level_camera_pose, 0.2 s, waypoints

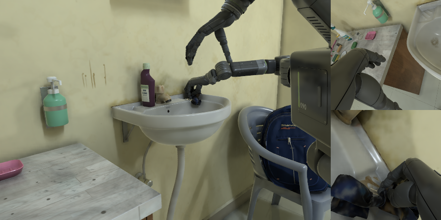R 125 226 1249, -26 90 36, -88 -38 30, 0, tips 7 54 118, 21 44 122, 2 62 129, -13 48 121, -24 50 109. L 133 22 741, 0 100 0, 100 0 -7, 96, tips 15 12 123, 21 -106 124, 4 -106 125, -13 -107 122, -28 -104 102. Camera 1185, -1 23 97, 100 4 0
R531556562474590536412462530000t500500500i500500500m500500500r500500500l500500500 L533506435500600500600500493096t500500500i500500500m500500500r500500500l500500500

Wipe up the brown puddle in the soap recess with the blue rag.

R527557564474590536412463530000t512519490i498491495m502482492l496500500 L534505435
